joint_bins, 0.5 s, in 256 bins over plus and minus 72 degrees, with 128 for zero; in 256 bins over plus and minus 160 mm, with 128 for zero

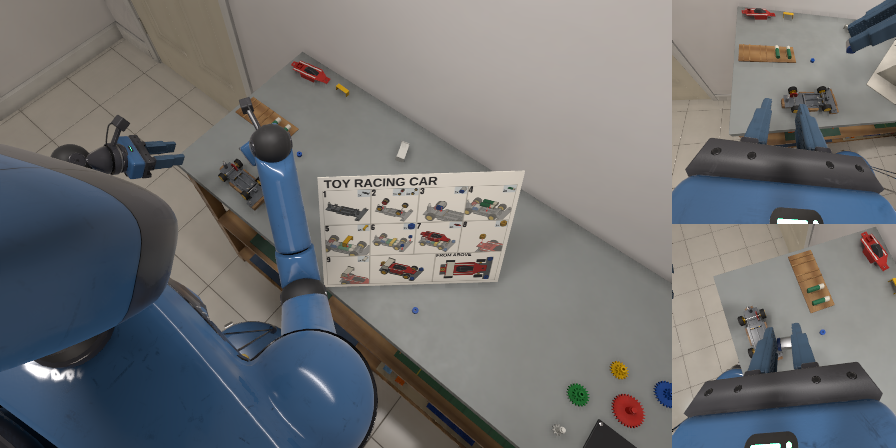R joints -41 30 104 10 -96 156, 511 208 168, 34 53 -78, 91 -40 14, 23. L joints 58 1 134 60 -109 132, 404 388 150, 75 -34 -57, -42 -91 -1, 35. Torso joints 557. Base. Camera 75 -259 1002, 37 22 -90, 48 -88 -2

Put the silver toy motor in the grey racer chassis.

122 123 103 147 161 118 0 128 128 128 128 128 128 96 128 128 128 128
